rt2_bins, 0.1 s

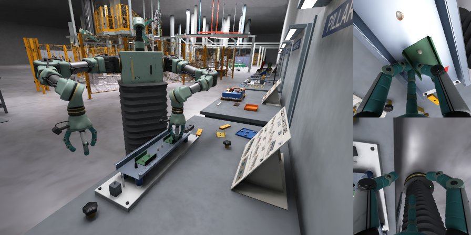R 542 -352 135, 0 1 -100, -96 -28 0, 69, tips 0 -42 147, 37 21 147, -37 21 146. L 493 83 79, -4 -2 -100, -77 -64 4, 0, tips 0 9 146, 5 -4 144, -5 -4 145. Base. Camera 1271 -225 492, -88 35 -33, 37 93 1

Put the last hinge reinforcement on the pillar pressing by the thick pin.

0 128 128 128 128 128 128 131 128 128 128 128 128 128 128 128 128 128 128 127 128 128 128 255 128 147 140 148 116 145 106 115 147 128 128 128
